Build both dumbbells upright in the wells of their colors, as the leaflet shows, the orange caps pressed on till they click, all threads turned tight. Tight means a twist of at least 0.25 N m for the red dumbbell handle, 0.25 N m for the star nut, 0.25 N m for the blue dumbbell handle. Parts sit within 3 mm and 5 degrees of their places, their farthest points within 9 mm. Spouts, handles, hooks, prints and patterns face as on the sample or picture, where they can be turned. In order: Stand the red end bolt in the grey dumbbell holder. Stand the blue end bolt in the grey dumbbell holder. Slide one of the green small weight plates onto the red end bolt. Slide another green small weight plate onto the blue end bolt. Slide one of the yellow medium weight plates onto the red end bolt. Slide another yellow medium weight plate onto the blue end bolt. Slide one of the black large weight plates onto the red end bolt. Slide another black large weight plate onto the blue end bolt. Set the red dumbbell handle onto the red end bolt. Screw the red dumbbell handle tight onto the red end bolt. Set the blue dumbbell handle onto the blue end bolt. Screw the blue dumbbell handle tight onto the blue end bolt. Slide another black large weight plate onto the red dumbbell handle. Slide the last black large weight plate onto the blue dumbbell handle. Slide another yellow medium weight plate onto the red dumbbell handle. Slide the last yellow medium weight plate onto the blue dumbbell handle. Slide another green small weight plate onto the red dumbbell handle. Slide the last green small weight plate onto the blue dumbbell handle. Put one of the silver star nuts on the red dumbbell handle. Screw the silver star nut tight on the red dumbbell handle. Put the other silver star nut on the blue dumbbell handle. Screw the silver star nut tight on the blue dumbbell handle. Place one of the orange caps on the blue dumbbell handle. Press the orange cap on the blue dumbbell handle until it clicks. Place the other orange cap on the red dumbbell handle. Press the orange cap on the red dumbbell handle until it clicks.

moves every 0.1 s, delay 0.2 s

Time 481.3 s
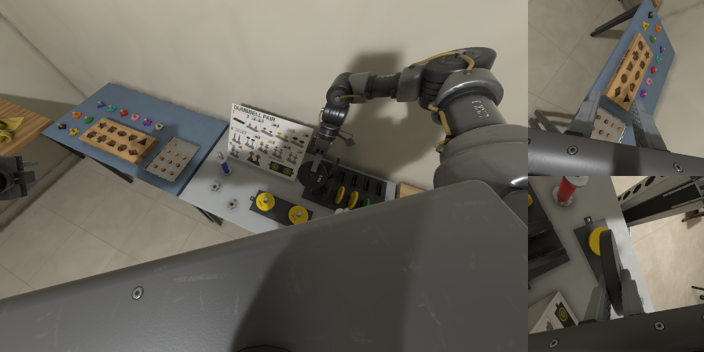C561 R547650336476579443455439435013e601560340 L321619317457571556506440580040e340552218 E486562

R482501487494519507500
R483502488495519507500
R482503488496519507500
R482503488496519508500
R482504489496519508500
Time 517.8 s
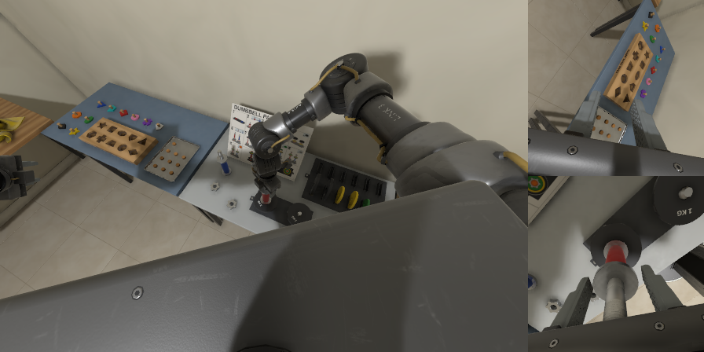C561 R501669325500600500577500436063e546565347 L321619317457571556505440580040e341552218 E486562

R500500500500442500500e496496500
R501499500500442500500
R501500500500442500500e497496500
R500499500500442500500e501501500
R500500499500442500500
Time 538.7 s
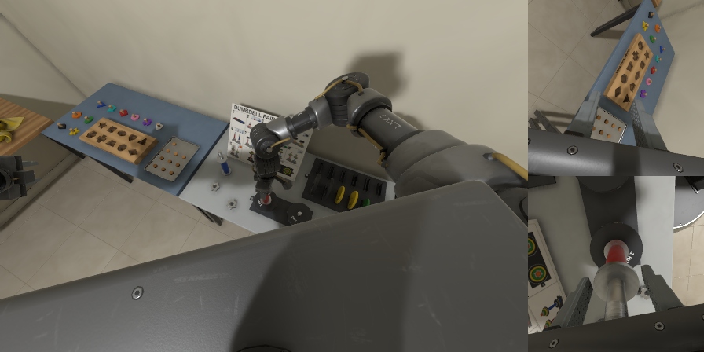C561 R501671325500600500477500403064e552576345 L321619317457571556505440580040e340552218 E486562

R501499500500442500500
R500499500500441500500
R500500499500442500500
R500500500500442500500
R500500500500442500500e490487501
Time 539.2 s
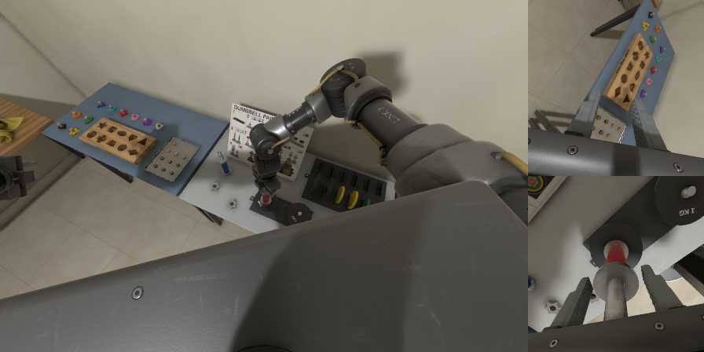C561 R501671325500600500570500429064e548569347 L321619317457571556505440580040e340552218 E486562

R500499500500441500500
R501500500500442499500e495492501
R500500500500443500500
R500500500500442500500e499499500
R500500500500441500500e501501500
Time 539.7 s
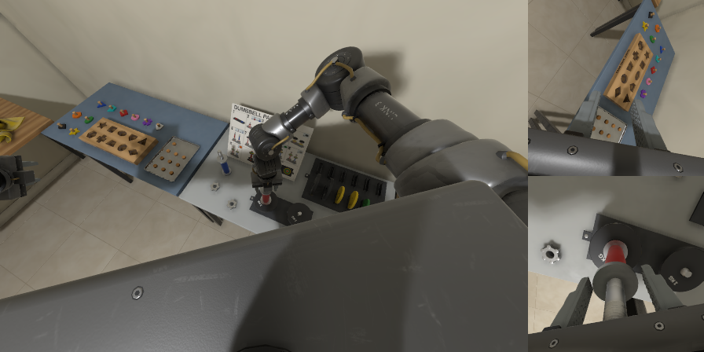C561 R501671325500600500598500521064e544564347 L321619317457571556505440580040e341552218 E486562

R501500500500441500500
R501500500500442500500e502502500
R500499500500442500500
R500500500500443500500e501501500
R500500500500442500500e501501500
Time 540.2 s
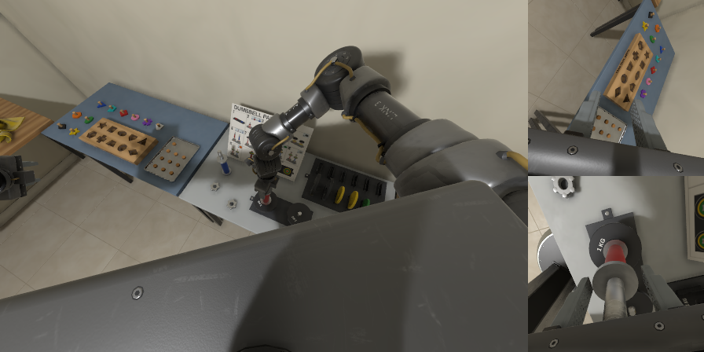C561 R501671325500600500534500594064e544563347 L321619317457571556505440580040e340552218 E486562

R500500500500441500500
R500500500500442500500e501501500
R500500500500442500500
R501500500500442499500e501502500
R501500500500442499500
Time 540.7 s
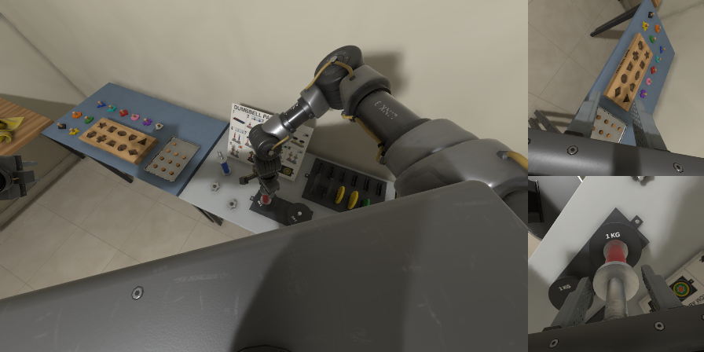C561 R501671325500600500431500572064e544564347 L321619317457571556505440580040e340552218 E486562

R500500500499446500500
R500499500499465500500
R500499500500485500500
hold
R500500500500500500460
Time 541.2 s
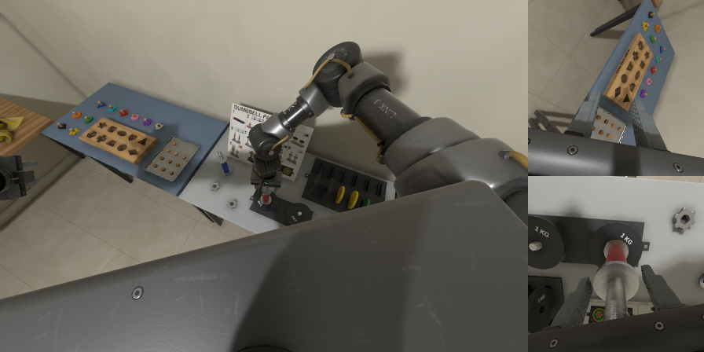C561 R501671325500600500400500510064e542562347 L321619317457571556505440580040e340552218 E486562

R500500500500500500460
R500500500500500500460
R500500500500500500460
R501500500500501500490
R501500500500501500490
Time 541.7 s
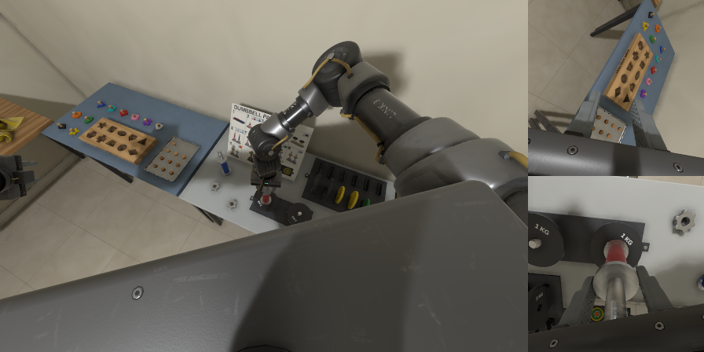C561 R501671325500600500400500509051e542561347 L321619317457571556505440580040e340552218 E486562

R501500500500504500490
R500500500500522500500
R500500500500542500500
R501501500500554500500
R501501500500557500500
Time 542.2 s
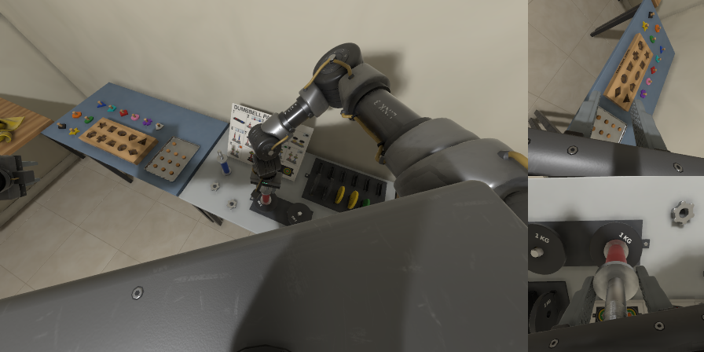C561 R501671325500600500407500536051e544563347 L321619317457571556505440580040e341552218 E486562

R500501500500558500500
R500501500500558500500
R500501500501556500500
R500501500501557500500
R500501500501557501500
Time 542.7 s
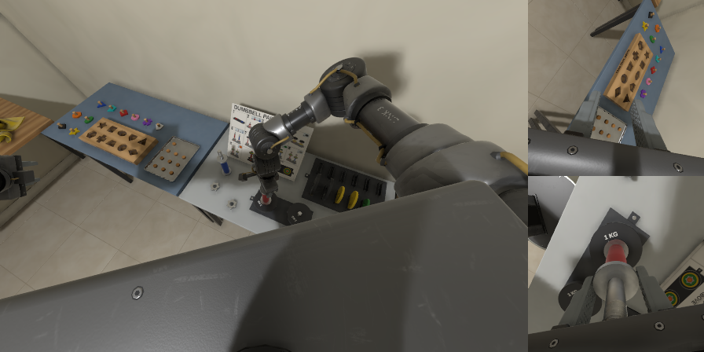C561 R501671325501600500470501595051e547569347 L321619317457571556505440580040e340552218 E486562

R500501500501558501500
R500501500501557500500
R500501500501557500500
R500501501501556500500e504508498
R500501500501557500500e499499500
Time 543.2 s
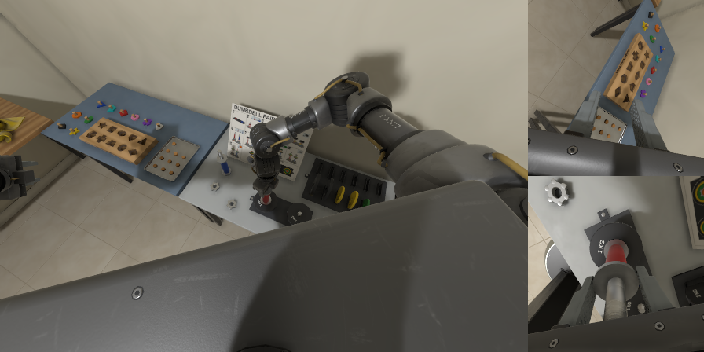C561 R501671325500600499563501578051e552575345 L321619317457571556505440580040e340552218 E486562

R500501500501558500500
R500501500501557499500e498501500
R501501501500558499500e497497501
R501501501500557499500
R501501500500557499500e499502499
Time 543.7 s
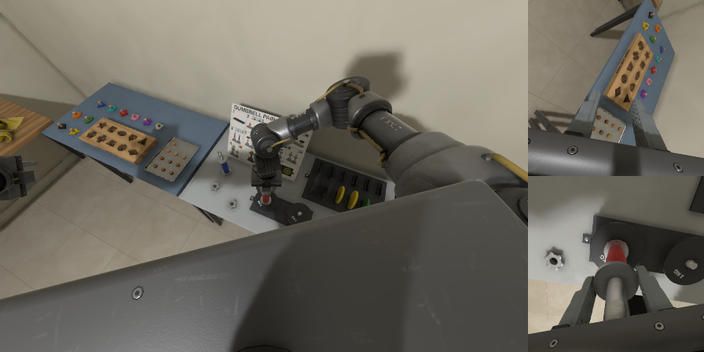C561 R501671325499600500598500480051e553577345 L321619317457571556506440580040e340552218 E486562

R501501500500557499500e498500500
R501501500500558499500
R501501500500557499500e498499500
R501501500500557500500e498498500
R501501500500553500500
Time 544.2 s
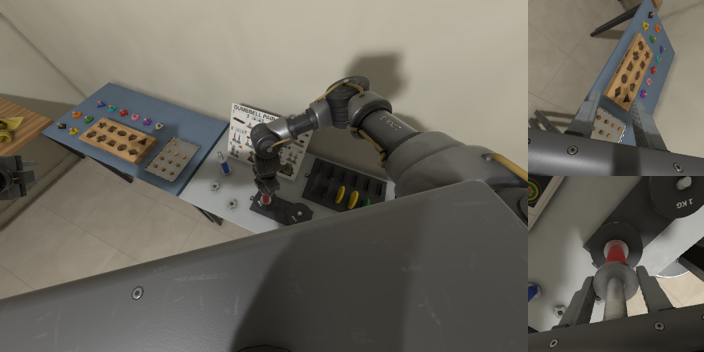C561 R501671325500600500546500411051e553577345 L321619317457571556505440580040e341552218 E486562

R501501500500535500500
hold
hold
R501501500500504500500
hold
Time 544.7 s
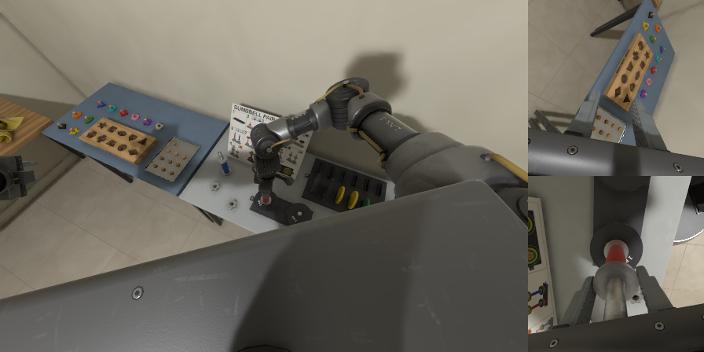C561 R501672325500600500490500400051e553578345 L321619317457571556505440580040e341552218 E486562

hold
R501501500500504500513
hold
hold
hold
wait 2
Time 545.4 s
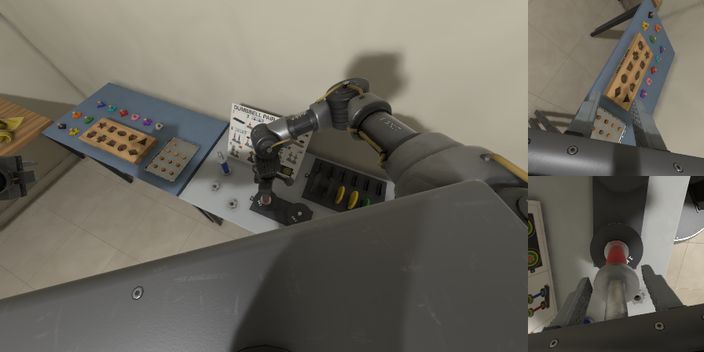C561 R501672325500600500488500401064e553578344 L321619317457571556506440580040e340552218 E486562

R500500499500479500500
R500500499500457500500e494490503
R500499500500445500500
R500499501500444500500
R500500500500444500500
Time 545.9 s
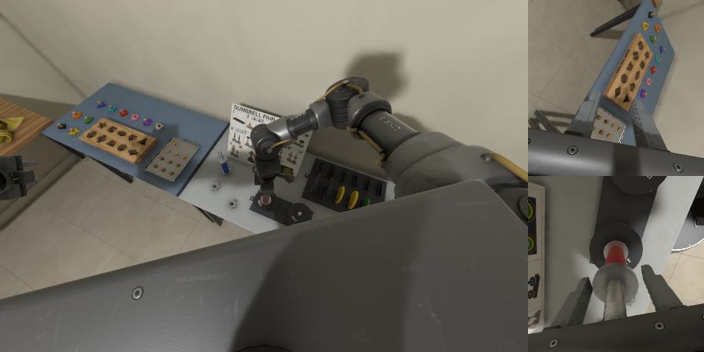C561 R501672325500600500524500403064e551575345 L321619317457571556506440580040e340552218 E486562

R500500500500445499500e492488502
R500500500500444499500
R500499500500444500500
R501500499499444500500e493488502
R501498500500448500500
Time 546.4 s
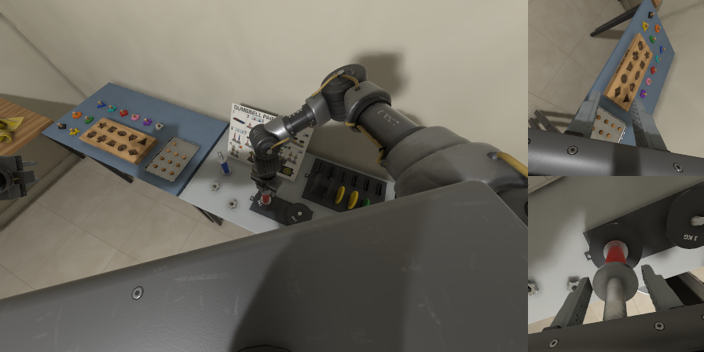C561 R501672325501600500593500464064e548571346 L321619317457571556505440580040e340552218 E486562

R500487500500465500500
R500474500500485500500
R500461500
R500456502500501500500e503463505
R497462512500507500500
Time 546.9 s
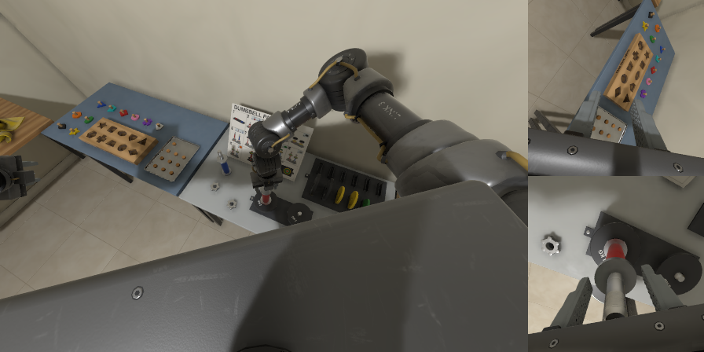C561 R501665325500600500597500523064e547560348 L321619317457571556505440580040e341552218 E486562

R494476523500513500500
R492487532500518500500
R491493536500519500500
R490496536500520500500
R490496536500520500500
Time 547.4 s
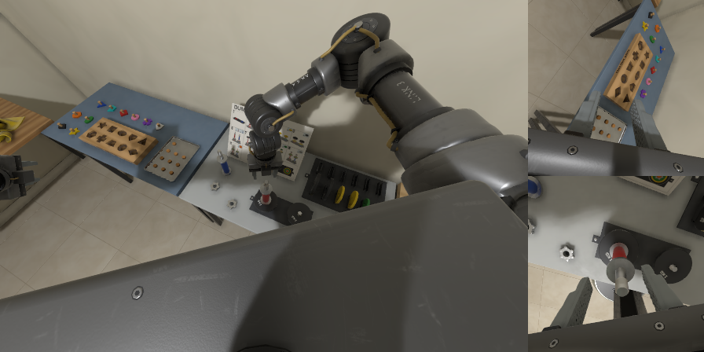C561 R499651333500600500600500509064e548550349 L321619318457571556505440580040e341552218 E486562

R489498535500519500500
R489500535500519500500
R490503533500517500500
R492505528501514500500
R495504517501509500500
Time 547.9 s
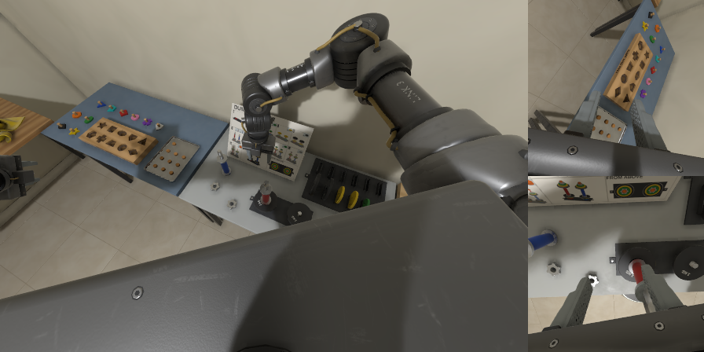C561 R493650352500600499596499472064e546551349 L321619317457571556505440580040e340552218 E486562

hold
hold
hold
hold
B500500501
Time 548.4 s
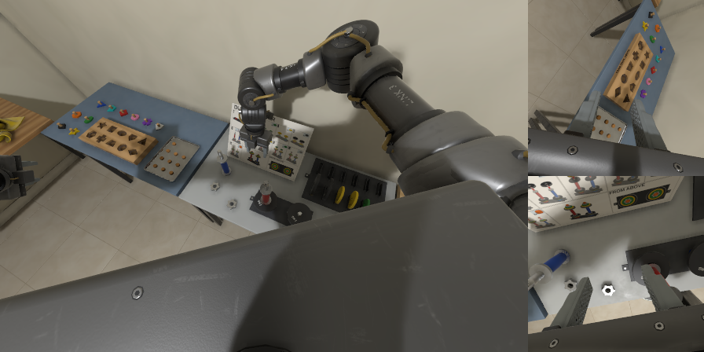C561 R491651358500600500592500461064e544553348 L321619317457571556505440580040e340552218 E486562

B504500510
B511500527
R498500500 L499500499 B518501546
L497502500 B523501559
R496501501 L496503500 B525501564
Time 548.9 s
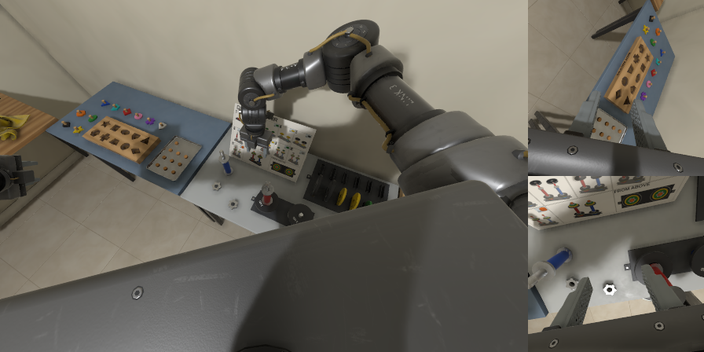C561 R491651358500600500592500462064e540553351 L320618318457571556506440580040e339552216 E486562

B524501561
B520501552
B513501535
B506500516
R504499499 L504497500
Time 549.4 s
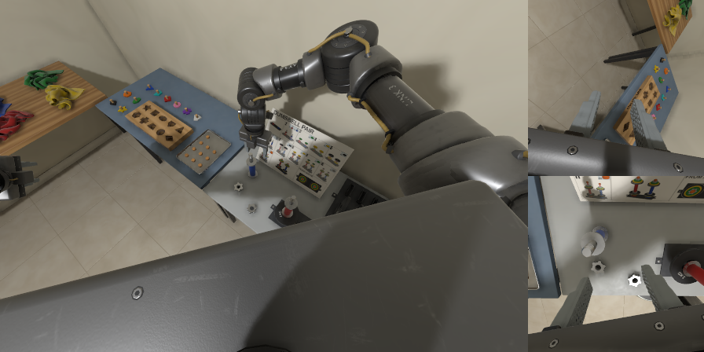C561 R491651358501600500592499462064e543553348 L321619317457571556505440580040e341552216 E486562

hold
hold
hold
hold
hold
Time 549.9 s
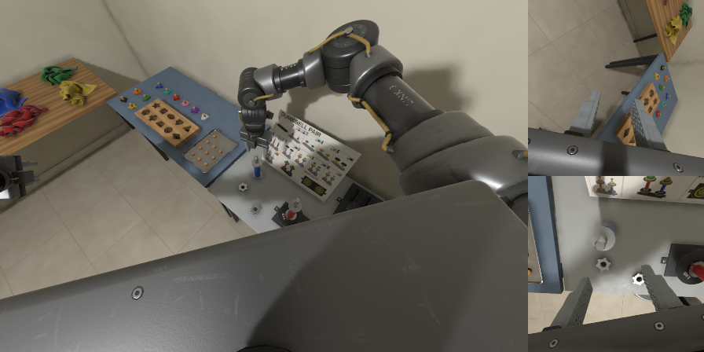C561 R491651358500600500592500462064e543553348 L321618317457571556506440580040e340552218 E486562

hold
hold
hold
hold
R499507506500502500500
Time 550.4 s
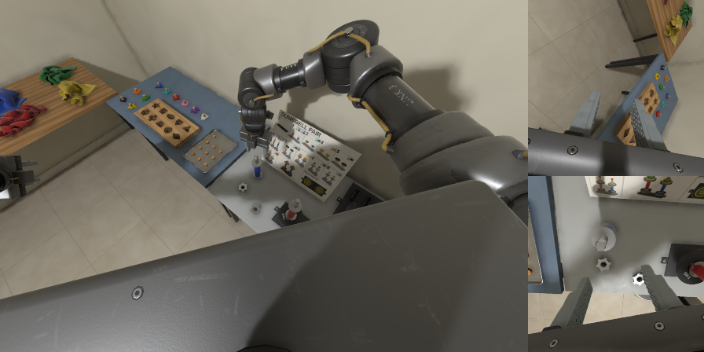C561 R491651358500600500592500462064e544553348 L321619317457571556506440580040e340552218 E486562

R498515511500504500480
R498523515500506500500
R498525517500506500500
R498524516500506501500
R498519512500505501500
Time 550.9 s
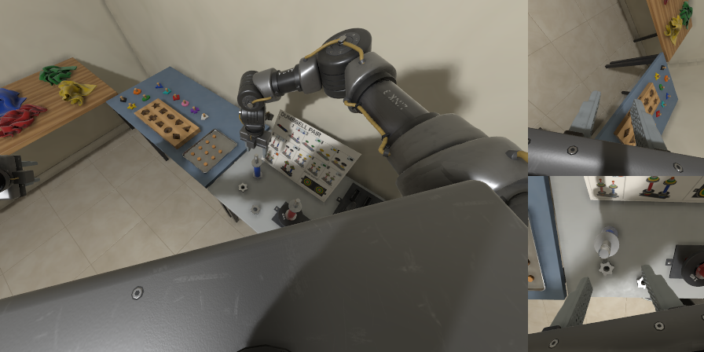C561 R491658363500600500590500456051e540559347 L321619317457571556505440580040e341552218 E486562

R499512506
hold
hold
hold
R500506501501501500500
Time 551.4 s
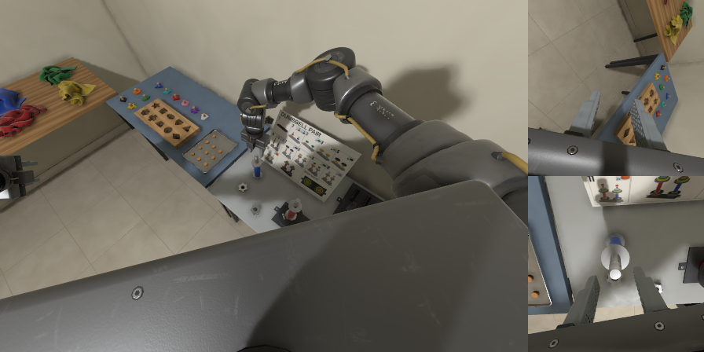C561 R490664367500600500587500451044e538563346 L321619317457571556505440580040e341552218 E486562

R500513501
R500525500
R499530500
R500527499
R500516500
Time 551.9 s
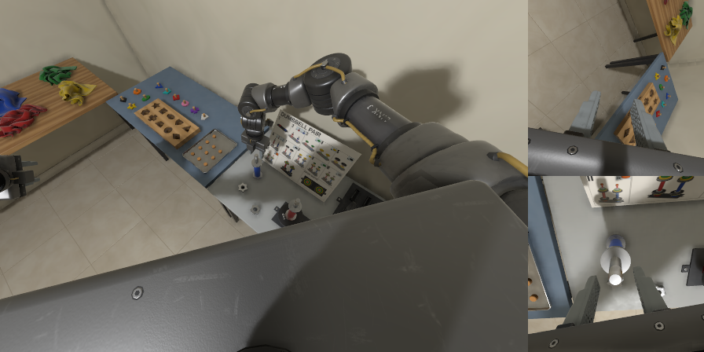C561 R490671367500600500587500451044e536570344 L321619317457571556505440580040e340552218 E486562

hold
R500502500
hold
R500500500500500500460
R501500500500500500460
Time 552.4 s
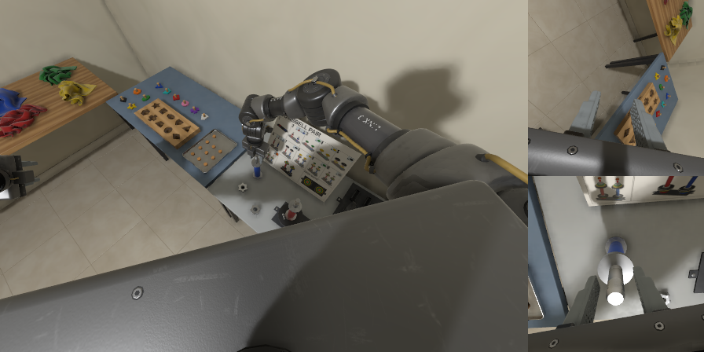C561 R490677367500600500587500451044e534573343 L321619317457571556505440580040e340552218 E486562

R501500500500500500460
R500500500500500500460
hold
hold
hold
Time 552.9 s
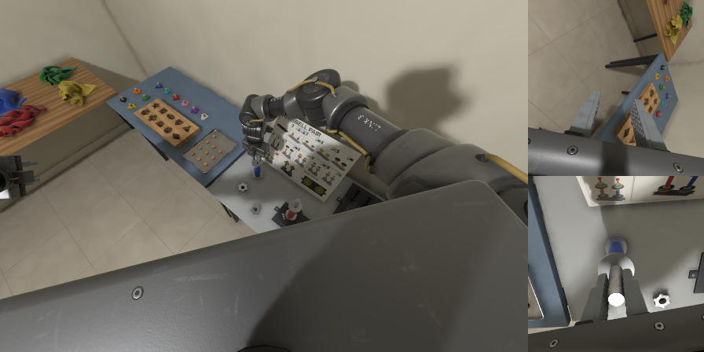C561 R490677367500600500587500451018e534573342 L321619317457571556505440580040e340552218 E486562

hold
R500487500
R501474499
R501458500
R502448497e513463512
R505443493e519457511
R508446488
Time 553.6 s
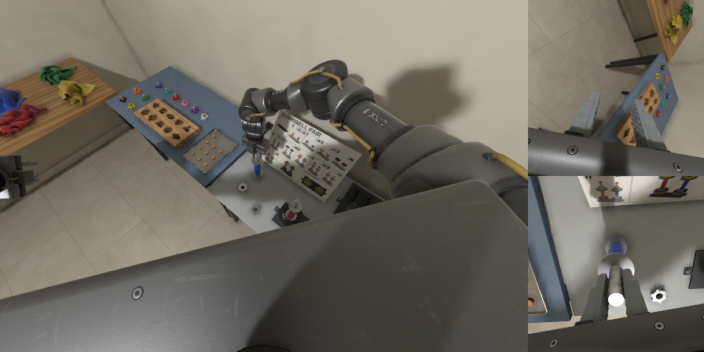C561 R490667366500600500587500451018e539563345 L321619317457571556505440580040e341552217 E486562

R509457486500499500500
R509468488
R506481493
R502491497
hold
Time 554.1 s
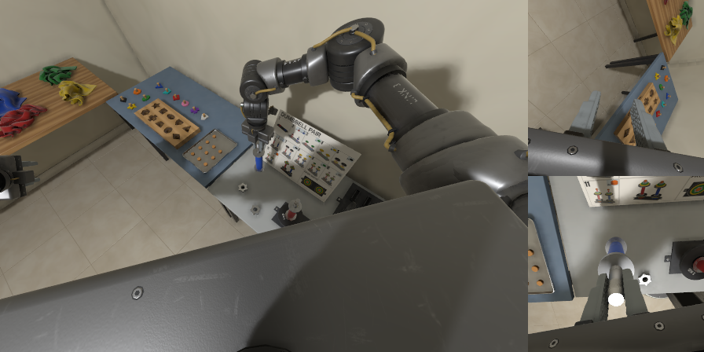C561 R494648362500600500587500451018e546551349 L321619317457571556506440580040e340552218 E486562

hold
hold
B500500499
B497500492
B491500478
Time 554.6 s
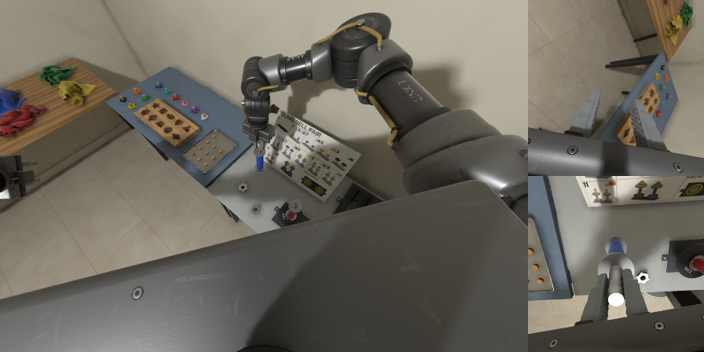C561 R494646361500600500587500451018e547550349 L321619317457571556505440580040e341552218 E486562

R502497499 L502499500 B484501462
B478501447
R505496497 B474502437
R504496498 L503497499 B470502429
B469502425
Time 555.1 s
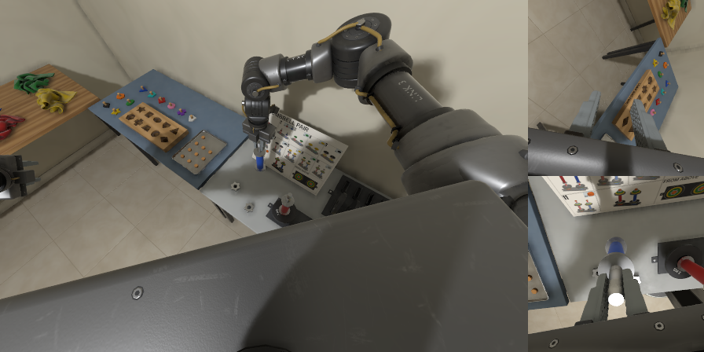C561 R494646361500600500587500451018e552550346 L321619317457571556505440580040e341552220 E486562

B469502426
B472502431
B474502439
B479501451
L500500499 B484501464
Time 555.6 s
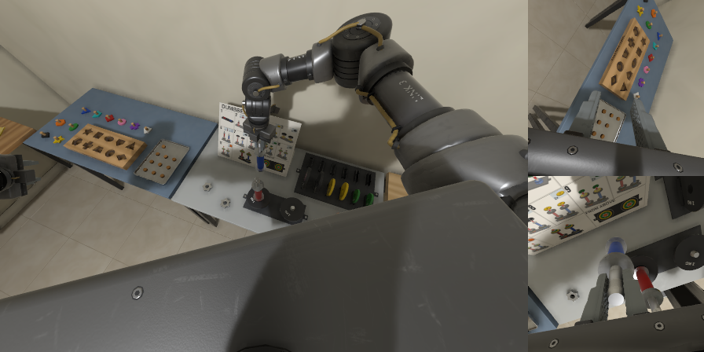C561 R495646361500600500587500451018e550550347 L321619318457571556506440580040e340552221 E486562

R498497499 L499500498 B491501480
L497501498
R496498500
hold
hold
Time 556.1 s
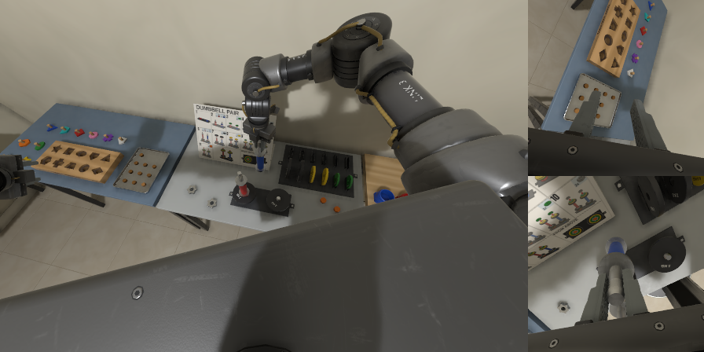C561 R494646361500600500587500451018e547550349 L321619317457571556506440580040e340552218 E486562

hold
hold
R508495488500496500500
R514494477500491500500
R522496466500485500500
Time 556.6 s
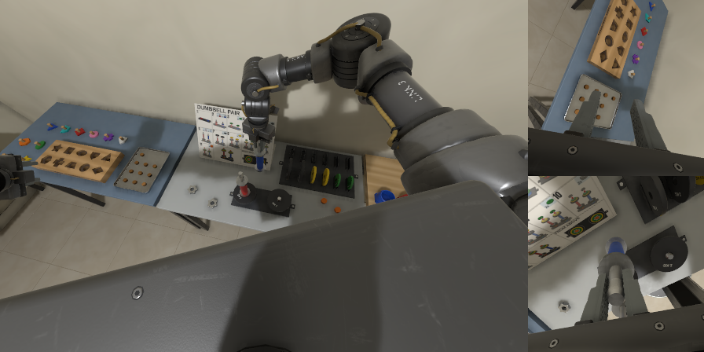C561 R494646361500600500587500451018e547550349 L321619317457571556506440580040e340552218 E486562

R527500460499482500500
R530504455499480500500
R530508454499480500500
R528512455499480500500e517506500
R526515458499482499500
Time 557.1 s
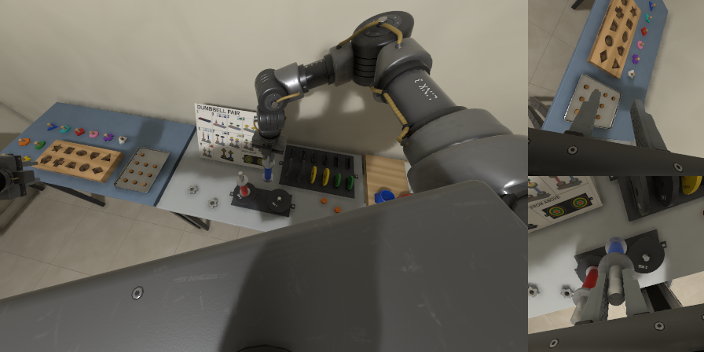C561 R506647343500600501598501478018e561551350 L321619317457571556506440580040e340552218 E486562

R521515467499485499500
R516514475499485500500
R509509487499472500500
R505502494500456500500
R500497500500447500500e495492500
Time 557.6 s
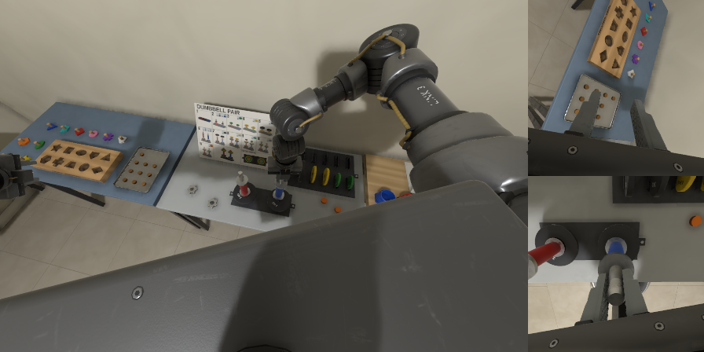C561 R517655326499600500600501509018e566556349 L321618318457571556505440580040e341552218 E486562

R499497500500445500500
R499497500500444500500
R500497499500444500500
R500497499500443500500e495491501
R501497499500443500500
